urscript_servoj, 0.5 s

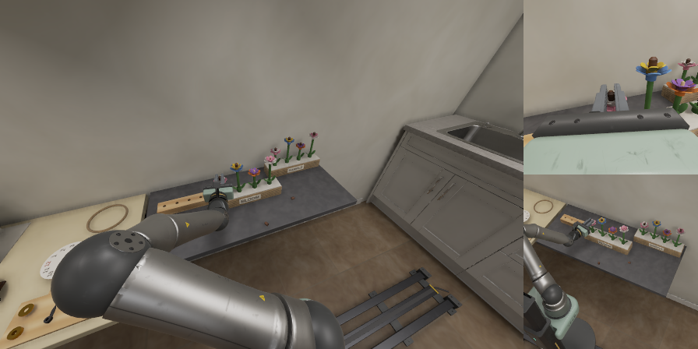R joints -69 50 -59 129 33 -52 25, 622 86 178, 98 -21 1, -21 -98 0, 13. Torso joints 443. Base. Camera 12 120 665, 73 -27 -63, -35 -94 0
servoj([-1.2105, 0.8785, -1.0362, 2.2499, 0.5746, -0.9008, 0.4320])
rq_move(226)
set_torso([0.443])
set_base([0.000, 0.000, 0.0000])

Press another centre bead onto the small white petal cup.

servoj([-1.2103, 0.8734, -1.0352, 2.2497, 0.5707, -0.8928, 0.4308])
rq_move(196)
